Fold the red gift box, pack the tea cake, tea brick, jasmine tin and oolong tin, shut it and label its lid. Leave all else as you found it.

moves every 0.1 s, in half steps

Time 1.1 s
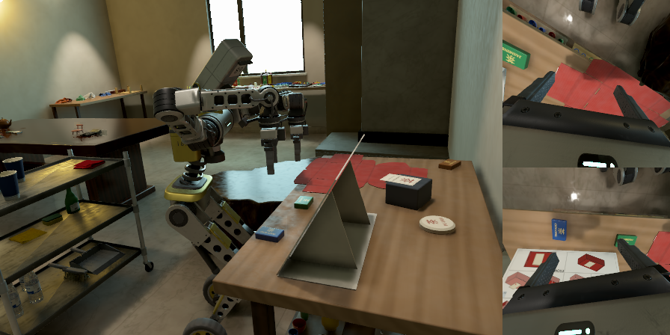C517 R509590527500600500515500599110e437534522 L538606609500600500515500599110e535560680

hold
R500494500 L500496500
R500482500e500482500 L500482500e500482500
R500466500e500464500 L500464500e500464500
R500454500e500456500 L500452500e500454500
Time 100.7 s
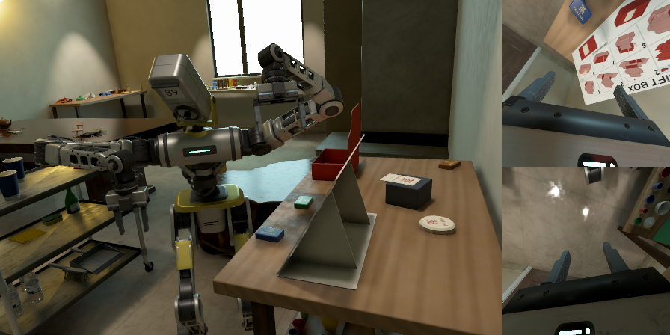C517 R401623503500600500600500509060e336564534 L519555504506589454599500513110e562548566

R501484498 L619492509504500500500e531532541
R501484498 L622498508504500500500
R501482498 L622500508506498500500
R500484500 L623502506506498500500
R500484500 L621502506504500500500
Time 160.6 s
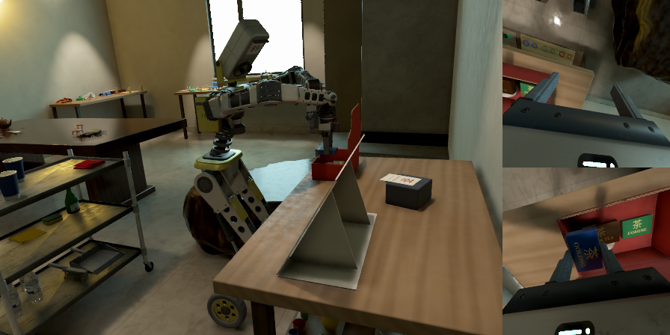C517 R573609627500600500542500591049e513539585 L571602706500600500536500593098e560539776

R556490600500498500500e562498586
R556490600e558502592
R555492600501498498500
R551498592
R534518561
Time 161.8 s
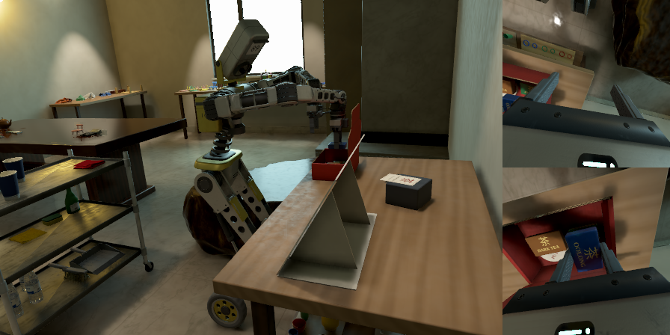C517 R588612655500600500540500591049e530545614 L571602706500600500536501593098e560539777

hold
R501500498
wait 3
R498518499
R497536501
R497554501e503524503
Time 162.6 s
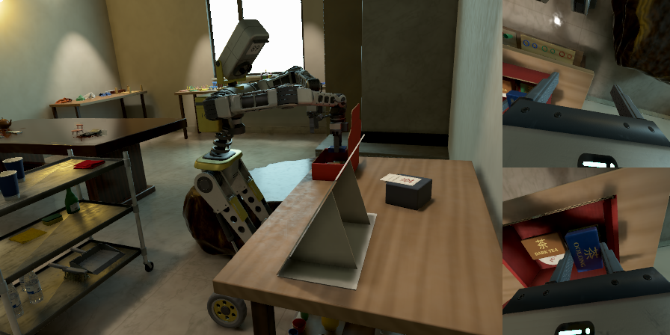C517 R588616655500600500540500591049e530547614 L571602706500600500536500593098e560539777

R500560500e502526505
R500554500e502528505
R500542500e503524503 Le499492497
R500528500e501518503
R500514500e500508500
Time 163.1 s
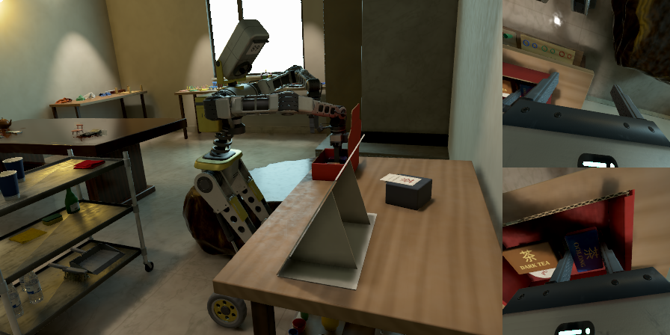C517 R588629655500600500540500591049e531554616 L571602706500600500536500593098e560537776

Re500504500
R500502500
hold
hold
R500500500500500500510 L500500500500500500463
R500500500500500500509
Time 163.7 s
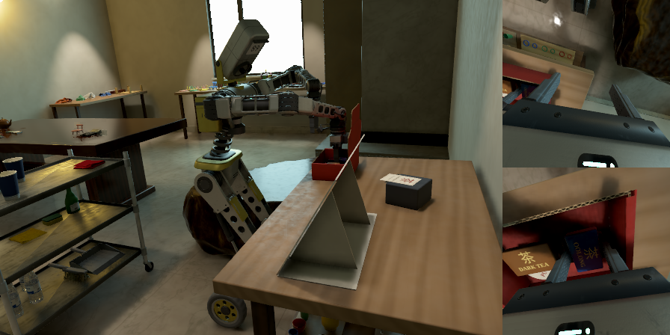C517 R588630655500600500540500591059e531554616 L571602706500600500536500593077e560537776

hold
hold
R500494500 L503498497
R500470500 L515492491498508499500
R497442497502498501500 L527484481498520499500
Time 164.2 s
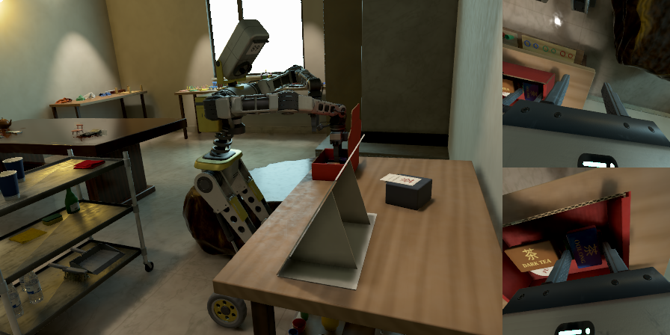C517 R588625655500600500540500592058e531553615 L573601704500600499540501592061e560537776

R482418486503494497500e486446460 L538476470496530499500
R464410472505488493500e472432435 L547470465494536498500
R443428455506480490500e450440404 L550468462493538497500
R427454440510472487500e432458386 L550468462493538497500
R429464426510464480500 L550468462493538497500
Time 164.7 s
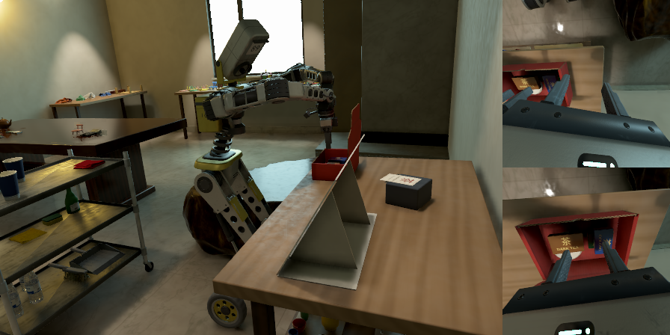C517 R575607644509599507523491597058e520538595 L586593694501600493568505573061e564535768

R439462415510458476500 L550468462493538497500
R457458409509452471500 L550468462493538495500
R472454403507448466500 L550468462493540495500
R480452399508448464500 L550468462493540495500
R487454400506448464500e384526440 L552468463494538493500
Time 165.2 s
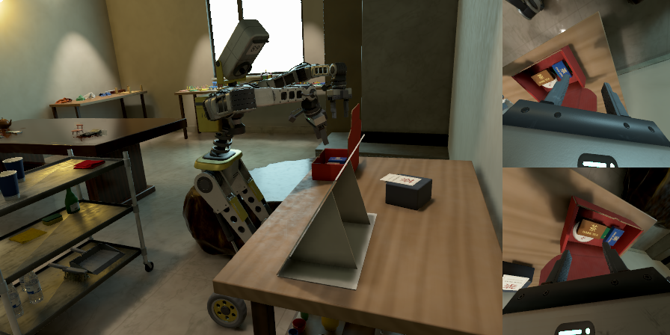C517 R566595621530593522478484596058e490541567 L598585685500599487589506546061e568535757

R502456399506450464500e408528461 L552468463494538493500
R521456401503454465500e438528477 L550468462492538493500
R542464402500460468500e478524491 L550470462492538493500
R557470411499468471500e506516500 L549470464494536493500
R554478431498478478500e524508505 L540476471496530494500
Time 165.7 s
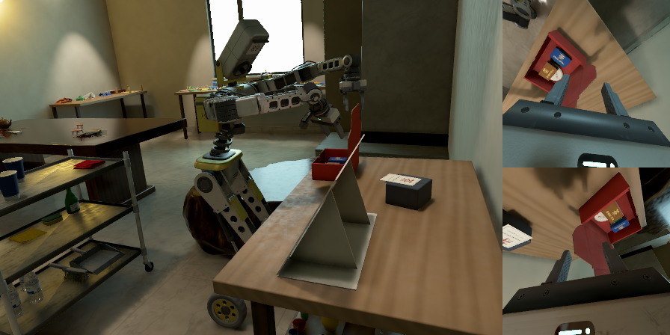C517 R574584592546579541438496578058e477547562 L613576674500598481600502509061e570534742

R538486455498486484500e524506505 L527484481496520494500
R520492478499492491500e514500503 L515490491497510497500
Re502502501
hold
hold
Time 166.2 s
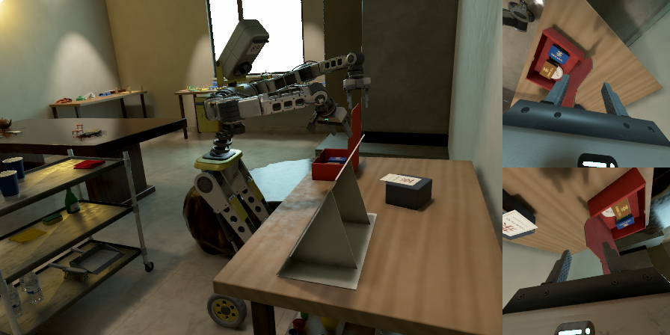C517 R578583588548576543434500575058e479548562 L616574672500598479600500502061e570534737

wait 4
R499498502
hold
R500500500
hold
R504510506 L499510497
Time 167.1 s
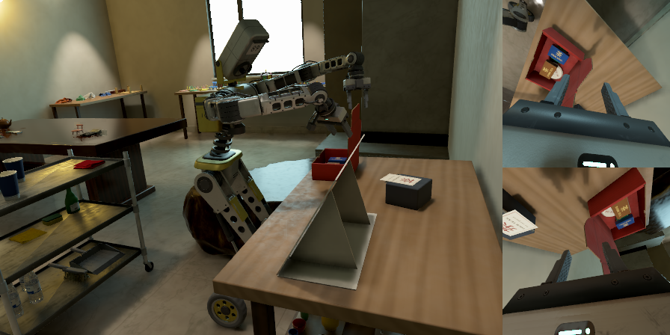C517 R578583588548576543434500575058e479548562 L616574672500598479600500502061e570534737

R511524515 L499530493
R519538527 L498552488
R524552536 L497566486e508524497
R523550535 L497564486e505522498
R515538528 L496548490
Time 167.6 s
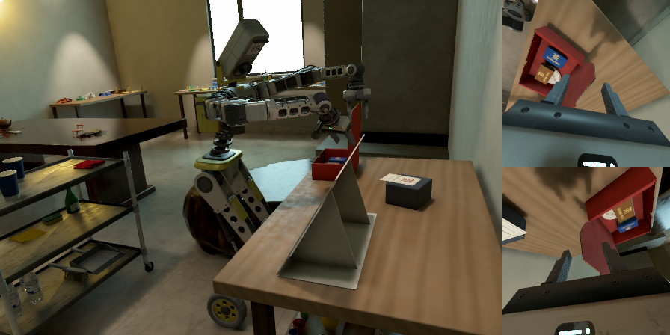C517 R583593595548577543434500575058e484551564 L615587669500598479600500502061e571539737

R508522516500500500500 L496530494
R504510506 L499512497
R502502501
hold
hold
R497500503500500500460 L497500501500500500460
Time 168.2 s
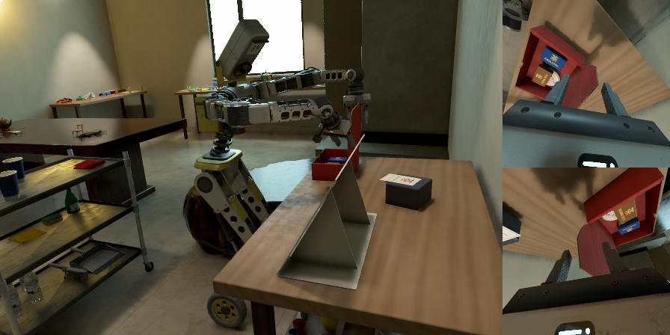C517 R584596597548577543434500575058e486552564 L615591668500598479600500502061e572541737

R492500503500500500460 L493500501500500500460
R489500506500500500460 L488498502500498500460
R487500510499502502500 L484498502500496500478
R486500514499522502460 L480500501500480500500
R485500522500540500482e475476492 L477502497502458501500
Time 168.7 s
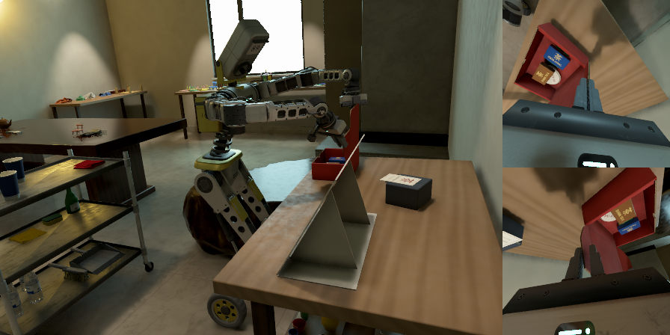C517 R581596600552577537442499582004e483551563 L611591668503598479599500513002e571541741

R488498525500552500500e478466495 L474500494502446501500
R491500522500558500500 L477500493502444501500
R492500525500558500500e509484506 L480500490502442501500e495480496
R494500526499560502500e527506509 L479500487502438501500e496476488
R498500527500564500500e546520514 L478500485502434501500e496476479
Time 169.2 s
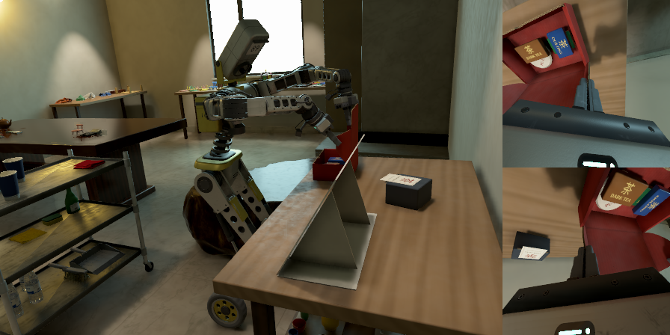C517 R578596606563577504494500600002e483546564 L605591666514598484577500564002e570536742

R501500529500566500500 L481500482501434503500
R506500528500566500500 L484500481501434503500
R505502526498560495500 L483502482499440497500
R500506522496550488500 L479506487495450491500
R489514517491530475500 L473514498489468478500
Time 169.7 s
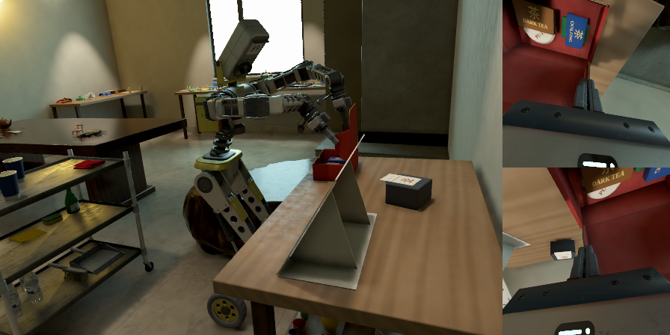C517 R579596613561574471544500590002e501548572 L601591662524597491536500593002e569532736

R477522514485514464500e516524509 L466522510484486465500e491478537
R471528514480504458500e512536507 L461530517480496458500
R471532512477502454500e515548510 L462538519480498453500e495492522
R473538508476496452500e516556515 L467544519481504451500e505516515
R476540505473492455500e512558513 L470548520485508451500
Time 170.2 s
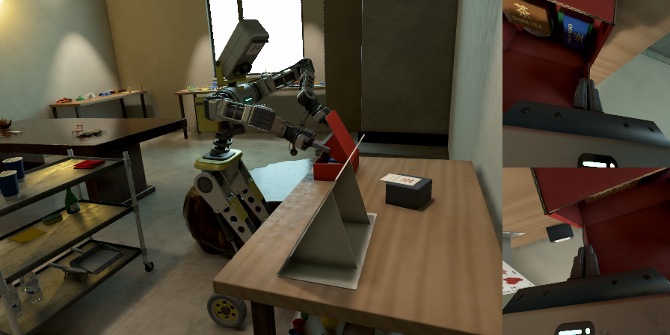C517 R571606616585532459545495589002e504559575 L590600666565572474534503594002e568529744

R481536503473490461500e508558516 L475544518489510457500
R487530499476492469500e496558509 L484538513493510465500
R492516499485496483500e492540503 L491524507495506481500
hold
hold
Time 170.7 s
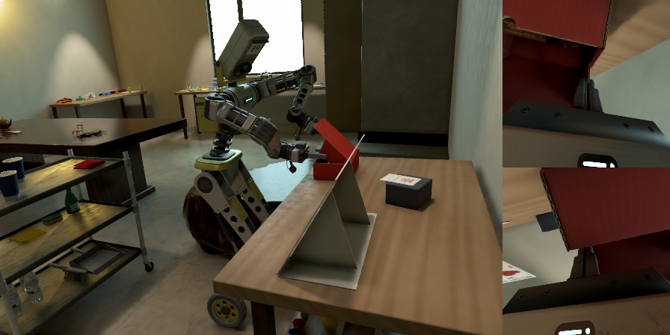C517 R568611617592509461539500592002e504571577 L587606668578553466540500592002e571538741

R501500498500502500500 L500504500
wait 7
L500500500500500500500
hold
R501498496
hold
R501500498 L500500500500500500540
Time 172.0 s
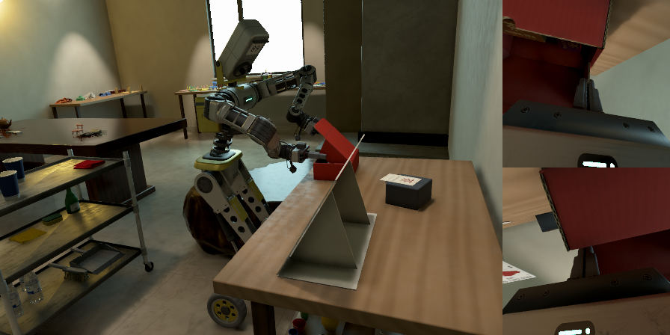C517 R568611617592509461539500592002e504571576 L587606668578553467540500592002e571538741

L500500500500500500540
L500500500500500500540
L503498499498500499512
L497494503499500502500
L476482512503504503500
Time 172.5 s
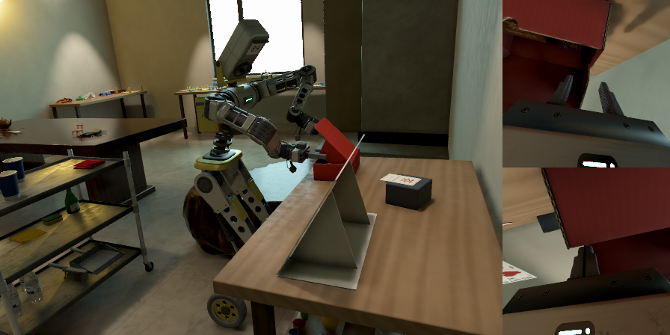C517 R568611616591510461540500592002e503571576 L586606668577554466540500592050e571538741

L464466520512512503500
L473456524527528502500e476436544
L491454522540544503500e466436568
L505460519544550503500e464456578
L514466514546550503500e469472567
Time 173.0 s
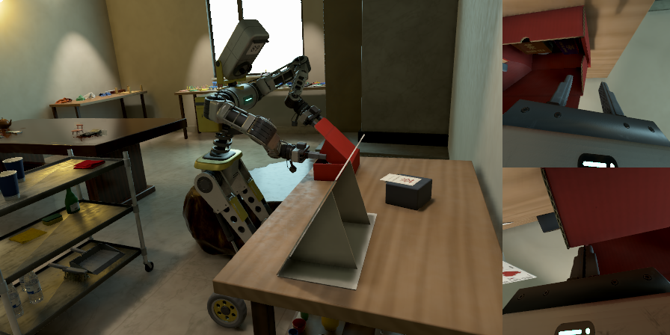C517 R568611616591510461540500592002e504571576 L581596674567564462561481577050e564525756

L519466512546552503500e467464545
L520466510546552503500
L520466510546552503500e473460508
L517468505546552503500e489484500
L519466497546552503500e499490480
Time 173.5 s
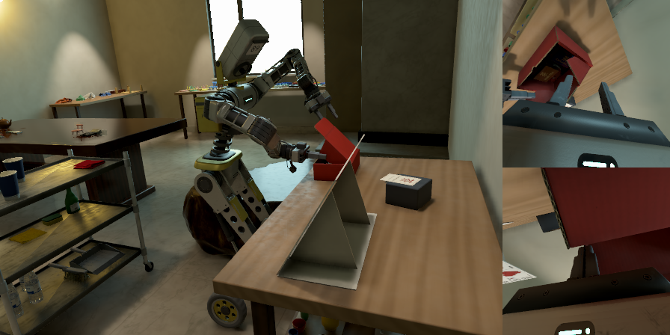C517 R568611617591510461540500592002e504571577 L587586677545583467589460521050e557516762

L517466485546552503500
L515464469546552503500
L506468453542548502500
L485480425530534501500
L465490404517520500500e500486392
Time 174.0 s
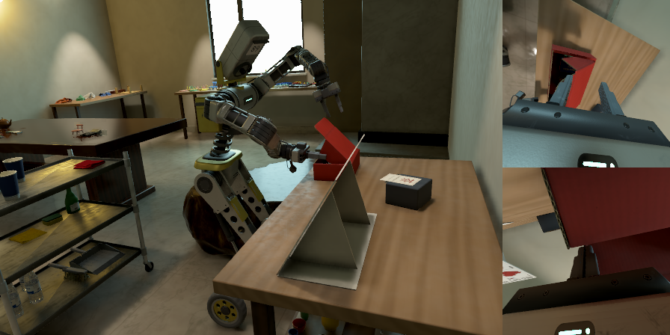C517 R568611617591510460540500592002e504571576 L589577665532593485588464467050e559512744

L455498398e491488393
L454502401e488496402
L458504412e486502417
L464508434e487504436
L466518471e492502471
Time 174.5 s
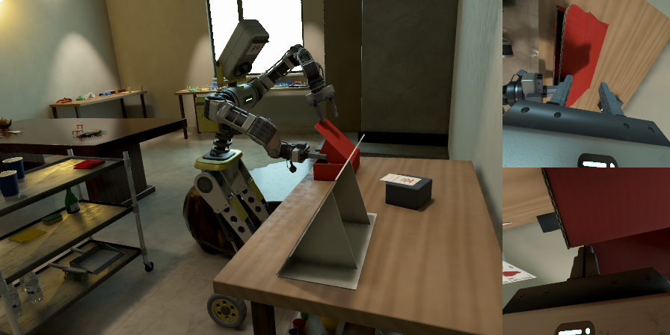C517 R568611617591510461540500592002e504571577 L577578641532594487586466463050e556511719

L469530502e499500497
L473532513e500500504
L478534511e502502501
R503498499 L484540508e503506497
L488544508e507510494
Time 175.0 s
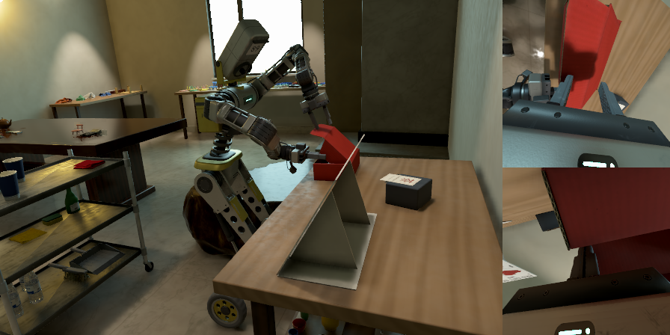C517 R568611617592507461539500592002e504572577 L571586642533593486586465464049e556512718

L496542505e508514490
L502540501504500506500
L510540497507500516500
L517538494510500523500
L520532493511500526500
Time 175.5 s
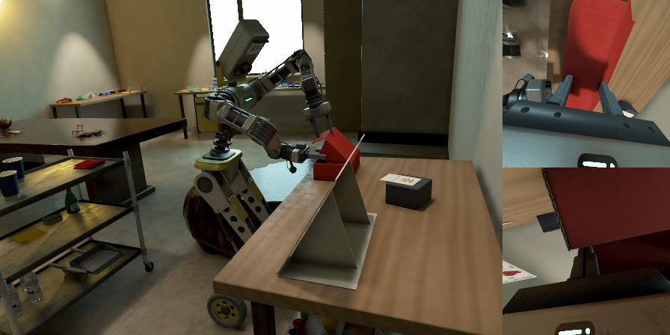C517 R568611617591509460540500592002e504571577 L572594642526596489589472463050e560519715

L520530493510500523500
L514526497
L508518501502500505500
L503516503
hold
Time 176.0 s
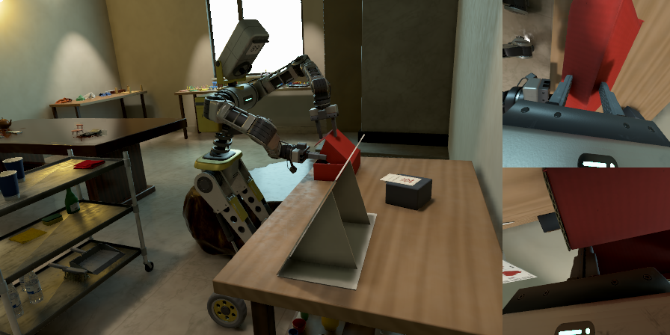C517 R568611616591510460540500592002e504571577 L575597640514599494591485461051e562524713

L503514503500500500488
L506516502500500496500
L501520503499500493500
L504522501496500490500
L504522501497500492497e496496499
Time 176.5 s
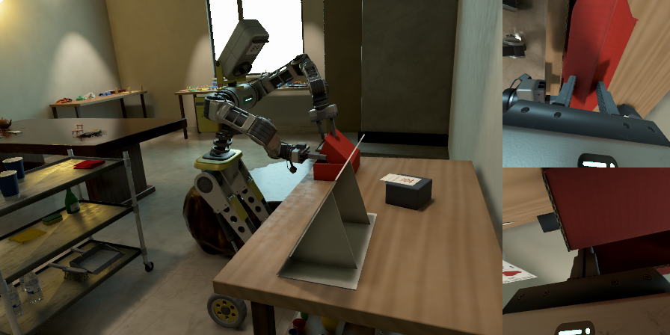C517 R568611616591509460540500592002e504571577 L576597640521597491590477462040e561523714

L504522501499500497496
L501520503
hold
hold
hold
R500500500500500500500 L500500500500500500500
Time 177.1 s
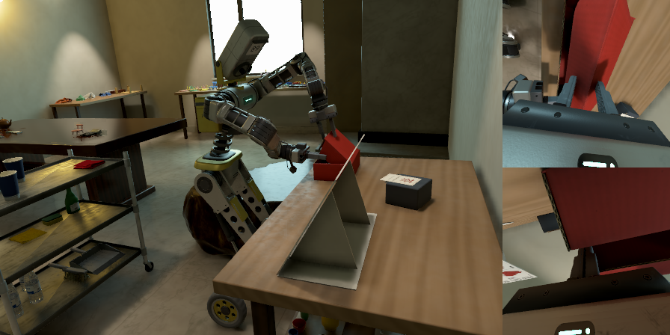C517 R568611616591509460540500592002e504571577 L576597639523597489589474462037e560521714

hold
hold
hold
R500502500
R500502500498500499518
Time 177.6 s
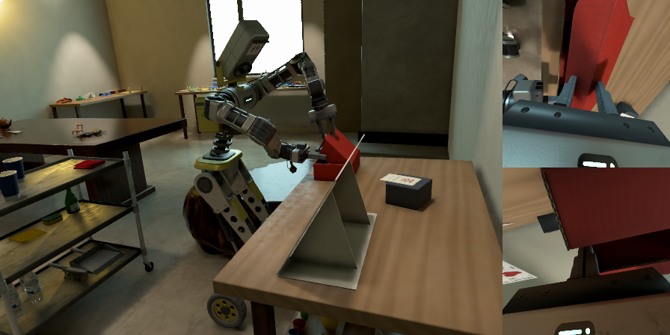C517 R568611616591510460540499592002e504571577 L576597639523597489589474462037e560521714

hold
L502502501
hold
R493502501
R475498509e488518497 L502502501500500500503
